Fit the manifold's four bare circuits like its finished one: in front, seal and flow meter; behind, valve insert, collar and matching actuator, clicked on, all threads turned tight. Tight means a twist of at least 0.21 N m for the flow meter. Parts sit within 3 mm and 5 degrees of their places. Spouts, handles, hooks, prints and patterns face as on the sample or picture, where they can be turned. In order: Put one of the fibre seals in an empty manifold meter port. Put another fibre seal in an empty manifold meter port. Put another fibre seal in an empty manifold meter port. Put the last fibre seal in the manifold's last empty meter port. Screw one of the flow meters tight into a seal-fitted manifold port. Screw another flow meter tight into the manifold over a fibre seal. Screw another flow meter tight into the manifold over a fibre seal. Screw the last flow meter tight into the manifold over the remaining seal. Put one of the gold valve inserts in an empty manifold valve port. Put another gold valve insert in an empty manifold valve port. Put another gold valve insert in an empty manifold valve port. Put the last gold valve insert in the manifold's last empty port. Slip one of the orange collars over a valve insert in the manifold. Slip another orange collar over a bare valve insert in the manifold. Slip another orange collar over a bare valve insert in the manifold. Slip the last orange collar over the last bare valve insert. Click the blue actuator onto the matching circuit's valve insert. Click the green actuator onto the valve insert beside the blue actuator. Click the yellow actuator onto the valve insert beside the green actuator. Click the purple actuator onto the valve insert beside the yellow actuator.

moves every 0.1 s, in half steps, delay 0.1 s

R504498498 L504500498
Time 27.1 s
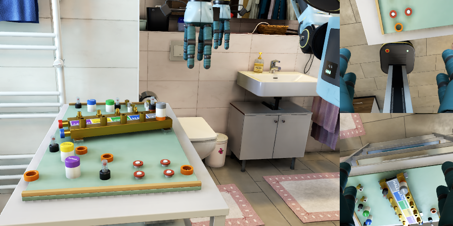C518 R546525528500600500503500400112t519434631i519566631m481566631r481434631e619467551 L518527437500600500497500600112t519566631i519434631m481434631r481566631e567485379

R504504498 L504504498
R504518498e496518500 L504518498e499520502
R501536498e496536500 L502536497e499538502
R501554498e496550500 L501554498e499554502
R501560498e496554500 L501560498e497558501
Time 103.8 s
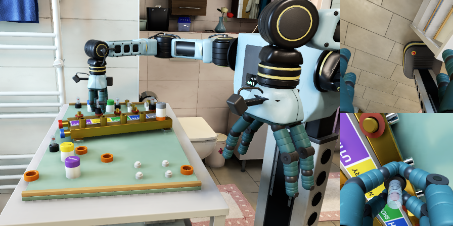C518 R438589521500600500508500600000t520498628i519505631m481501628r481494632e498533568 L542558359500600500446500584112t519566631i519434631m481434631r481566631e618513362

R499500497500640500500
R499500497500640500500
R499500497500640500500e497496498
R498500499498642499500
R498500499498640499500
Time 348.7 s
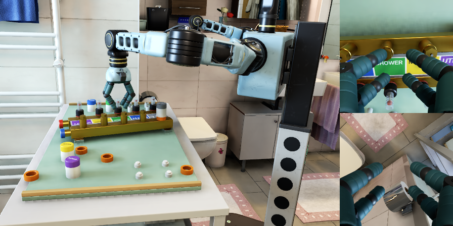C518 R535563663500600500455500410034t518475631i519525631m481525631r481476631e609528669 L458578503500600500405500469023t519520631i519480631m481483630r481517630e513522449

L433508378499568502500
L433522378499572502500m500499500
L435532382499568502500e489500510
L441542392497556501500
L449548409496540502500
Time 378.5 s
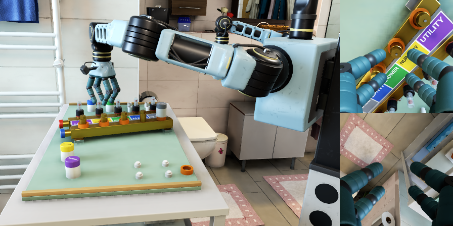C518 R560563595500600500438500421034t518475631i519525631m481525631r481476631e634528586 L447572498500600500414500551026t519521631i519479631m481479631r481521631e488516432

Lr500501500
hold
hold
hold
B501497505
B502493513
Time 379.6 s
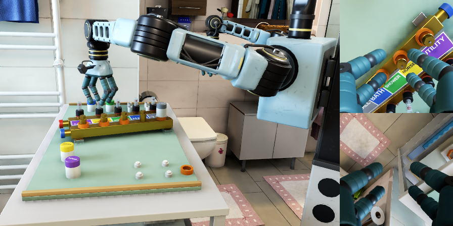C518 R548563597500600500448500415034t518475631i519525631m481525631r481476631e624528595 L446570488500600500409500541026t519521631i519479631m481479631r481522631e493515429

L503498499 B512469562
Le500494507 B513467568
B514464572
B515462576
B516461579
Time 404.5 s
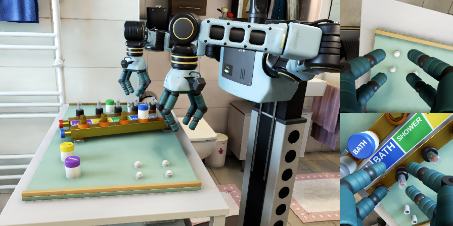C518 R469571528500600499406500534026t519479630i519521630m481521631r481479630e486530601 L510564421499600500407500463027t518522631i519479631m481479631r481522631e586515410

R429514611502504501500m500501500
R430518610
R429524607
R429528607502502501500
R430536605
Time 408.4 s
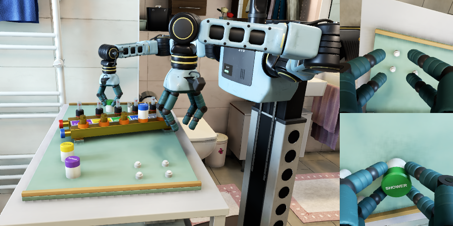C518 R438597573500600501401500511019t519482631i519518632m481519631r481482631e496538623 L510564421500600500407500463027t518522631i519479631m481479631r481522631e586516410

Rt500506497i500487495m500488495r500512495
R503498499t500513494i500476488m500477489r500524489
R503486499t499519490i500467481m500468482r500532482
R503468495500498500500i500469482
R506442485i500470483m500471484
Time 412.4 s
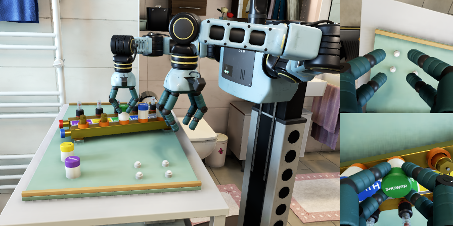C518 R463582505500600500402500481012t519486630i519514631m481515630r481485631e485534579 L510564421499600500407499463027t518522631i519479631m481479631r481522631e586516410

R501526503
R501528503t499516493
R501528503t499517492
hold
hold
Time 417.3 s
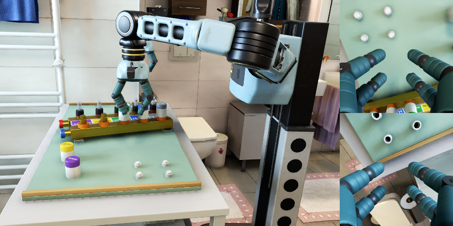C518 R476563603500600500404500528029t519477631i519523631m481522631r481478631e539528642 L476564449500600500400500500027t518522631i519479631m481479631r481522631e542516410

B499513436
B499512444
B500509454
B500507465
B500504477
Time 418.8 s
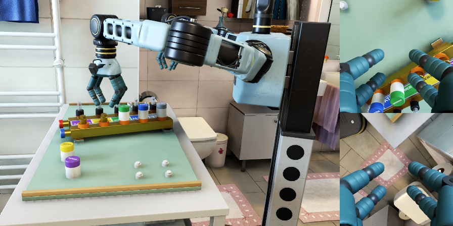C518 R501563625500600500415500552029t519477631i519523631m481522631r481478631e572528646 L454568472500600500404500526030t518523631i519477631m481477631r481524631e512517422

L414564430
L415566431
L423566438
L434562447
L452552460
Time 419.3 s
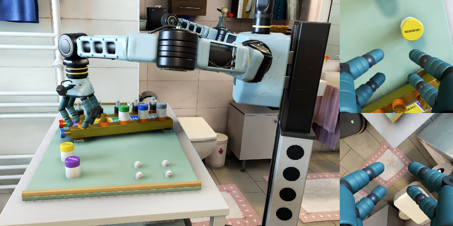C518 R501563625500600500415500552029t519477631i519523631m481522631r481478631e572528646 L437581458501600501404501527030t518523631i519477631m481477631r481524631e506522427

L468542472
L484526484
hold
hold
hold
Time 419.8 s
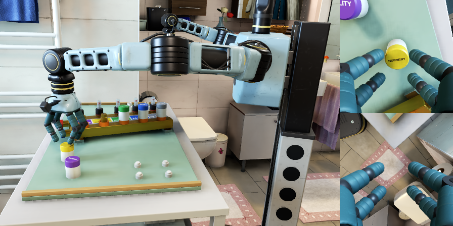C518 R501563625500600500415500552029t519477631i519523631m481522631r481478631e572528646 L429589453500600501404500527030t518523631i519477631m481477631r481524631e503526432

hold
L502512501
L500522500
L500532500
L501532498
L503530499
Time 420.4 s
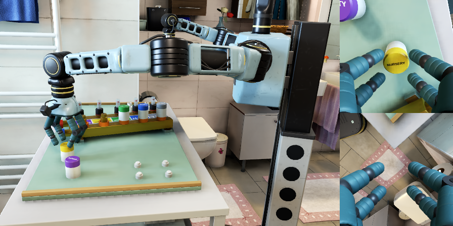C518 R501563625500600500415500552029t519477631i519523631m481522631r481478631e572528646 L429592453500600500404500527030t518523631i519477631m481477631r481524631e503527432

L504524500
L503516502
hold
L503502499
hold
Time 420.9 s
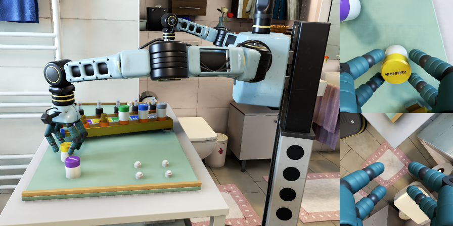C518 R501563625500600500415500552029t519477631i519523631m481522631r481478631e572528646 L429597453500600500404500527030t518523631i519477631m481477631r481524631e502529432

hold
Lt500496500i500504500m500504500r500496500
hold
Lt500496500m500504500
Lt500496500i500504500m500504500r500496500
Lt500496500i500504500m500504500r500496500
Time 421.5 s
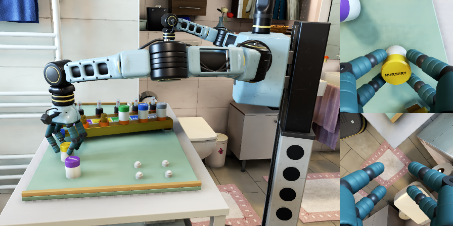C518 R501563625500600500415500552029t519477631i519523631m481522631r481478631e572528646 L429597453500600500404500527023t518519631i519480631m481480631r481520631e502529432

Lt500496500m500504500
Lt500501500i500504500m500499500r500496500
L503496502t500497499i500506498m500506498r500494498
L504486505t500488495i500517493m500519492r500483493
L508472514500498500500t500480491i500527486m500529485r500473486
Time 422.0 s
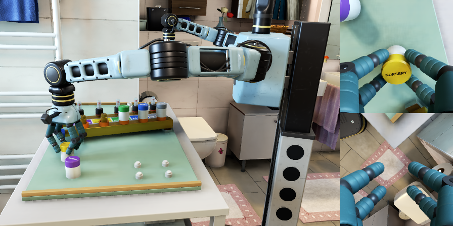C518 R501563625500600500415500552029t519477631i519523631m481522631r481478631e572528646 L429597453500600500404500527017t518517631i519483631m481482631r481517631e502529432

L516454535499492502500t500480491i500529485m500530485r500471485e499474502
L525440559499486502500
L535432582500476500500t500483492i500527485m500528485
L540430596500468500500
L544432606501458498500
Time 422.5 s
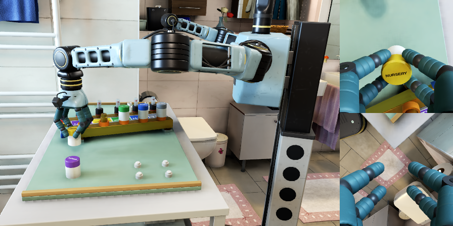C518 R501563625500600500415500552029t519477631i519523631m481522631r481478631e572528646 L433587463499600500402499518013t519514630i519485630m481485630r481515630e503524432

L545436611501452498500
L546440614501452498500
L546446614500456500500
L544456606500466500500e487468546
L540468594500478500500
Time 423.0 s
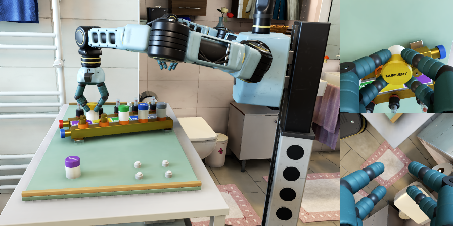C518 R501563625500600500415500552029t519477631i519523631m481522631r481478631e572528646 L442574486499600499401499486011t520513629i519486629m481485630r481515630e502517436

L531488570503486499500
L522504546
L512510523
hold
L503502502
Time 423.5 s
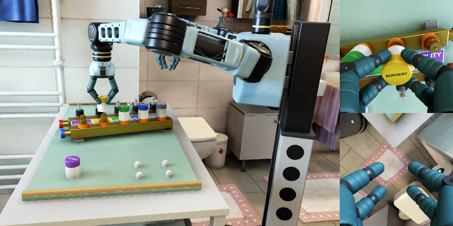C518 R501563625500600500415500552029t519477631i519523631m481522631r481478631e572529646 L447573498500600500402500478010t520513629i519486629m481485630r481515630e500514442

hold
hold
L503508499500498500500
L504516500500496500500
L504524500
L504528500
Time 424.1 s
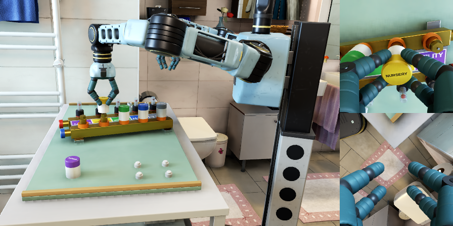C518 R501563625500600500415500552029t519477631i519523631m481522631r481478631e572529646 L447574499500600500403500477010t520513629i519486629m481485630r481515630e500515443

L503530499
L503530499
L501528498
L503524499
L503522499
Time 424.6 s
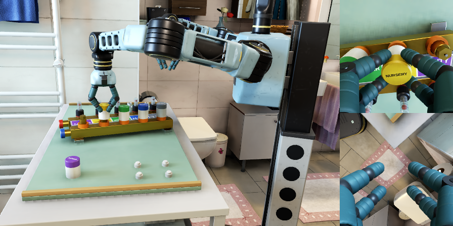C518 R501563625500600500415500552029t519477631i519523631m481522631r481478631e572529646 L447581499500600500403500476010t520513629i519486629m481485630r481515630e499517443

L503520499
L503520499
L502526501
L500528500
L502530501
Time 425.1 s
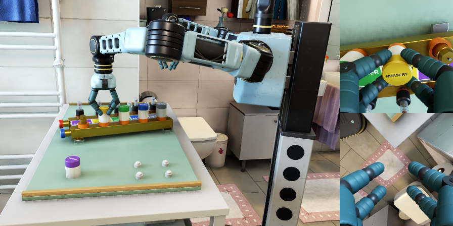C518 R501563625500600500415500552029t519477631i519523631m481522631r481478631e572528646 L447583499499600500403499476010t520513629i519487629m481486630r481515630e499518442

hold
hold
hold
hold
L502514501
L502502501
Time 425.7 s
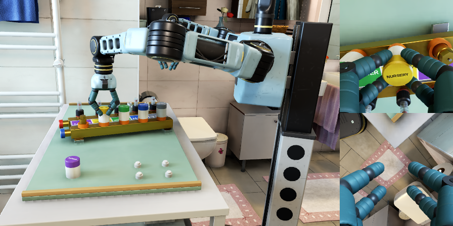C518 R502563625500600500415500552029t519477631i519523631m481522631r481478631e572529645 L447583498499600501403499476009t521513629i519487628m481487629r481516630e499519443

L501498503
L501496503
hold
L501496503
hold
hold
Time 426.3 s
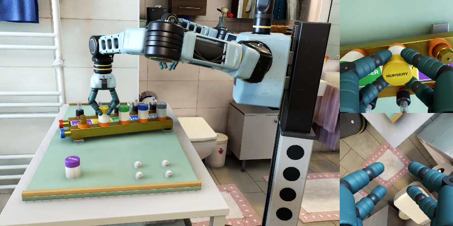C518 R501563625500600500415500552029t519477631i519523631m481522631r481478631e572529645 L447583498500600500403500476010t520513629i519487629m481486630r481516630e499518442

Lt499487495i500523489m500524488r500475488
Lt499496499i500511496m500512495r500487495
Lt499506501i500496500m500497500r500501500
L502494504t499510502i500491502m500492501r500507501
L503482502t499510502i500490502m500491502r500507502
L503470499t498508501i500491501m500492501r500507501
L502460485t498503501i500496501m500497501r500503501
L500460465t499500500i500499500
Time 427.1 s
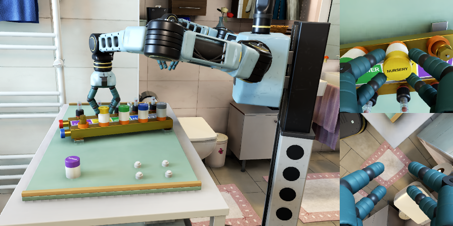C518 R501563625500600500415501552029t519477631i519523631m481522631r481478631e572528646 L447580499500600500403500476030t519523631i519477631m481478631r481522631e499517442

L495468434t500498500i500502500m500501500r500499500
L492482404
L489494382
L489504370e535508437
L489510366
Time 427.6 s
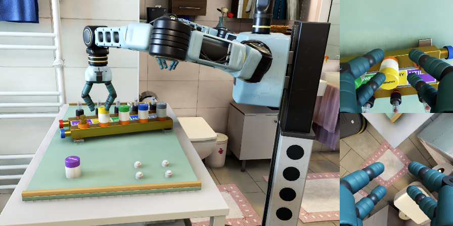C518 R501563625500600500415500552029t519477631i519523631m481522631r481478631e572529646 L446575485500600501403500476030t519523631i519477631m481477631r481523631e504517434

L489516363
L488520365
L489524366
L488528367
L489532370497502501500
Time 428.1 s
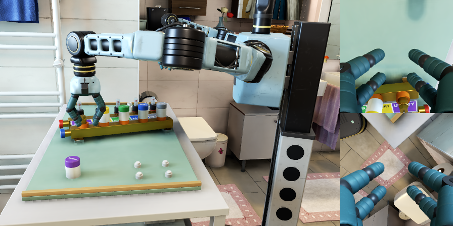C518 R501563625500600500415500552029t519477631i519523631m481522631r481478631e572529646 L443578457500600501403500476029t519523631i519477631m481477631r481523631e511521421

L491536383
L493538398
L496538425
L498536450
L499524474
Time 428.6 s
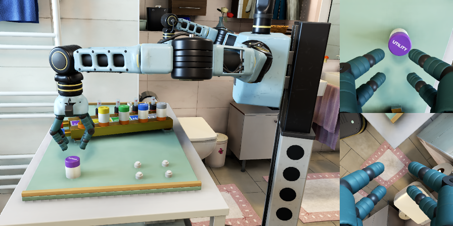C518 R501563625500600500415500552029t519477631i519523631m481522631r481478631e572529646 L440586433500600500403500477029t519523631i519477631m481477631r481523631e515525417

hold
L502502497
hold
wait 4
L502498504
hold
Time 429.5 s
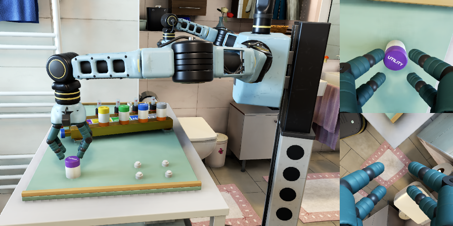C518 R501563625500600500415500552029t519477631i519523631m481522631r481478631e572529646 L440589430500600500403500477029t519523631i519477631m481477631r481523631e515526416

hold
L502498501
hold
hold
L503504499500478500500t500501500i500499500m500499500r500501500
L505512499500462500500e495494504
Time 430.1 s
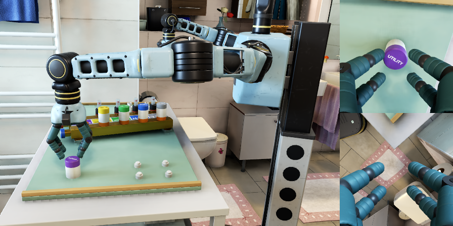C518 R501563625500600500415500552029t519477631i519523631m481522631r481478631e572529646 L440589430500600500403500477029t519523631i519477631m481477631r481523631e515526416

L504526500500462500500e495502504
L504534500e492506505
L503536499e492512505
L503530499e492508505
L503520499
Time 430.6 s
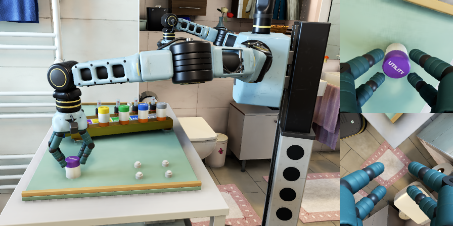C518 R501563625500600500415500552029t519477631i519523631m481522631r481478631e572528646 L440595430500600500409500459031t519524631i519476631m481476631r481524631e515527417

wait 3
L502498501
hold
Lt500495500i500505500m500506500r500494500
hold
Lt500495500i500505500m500506500
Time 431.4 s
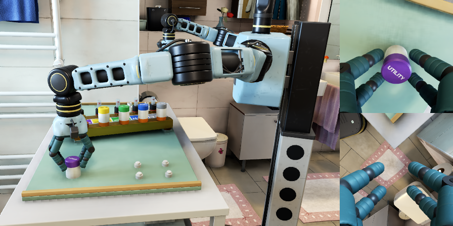C518 R501563625500600500415500552029t519477631i519523631m481522631r481478631e572528646 L440597430500600500409500459030t519523631i519477631m481477631r481523631e515527417

Lt500494500i500505500m500506500r500494500
Lt500494500i500505500m500506500r500494500
Lt500498499i500502499m500503499r500498499
Lt500492496i500514494m500514494r500487494
Lt500484492i500525488m500526487r500476488
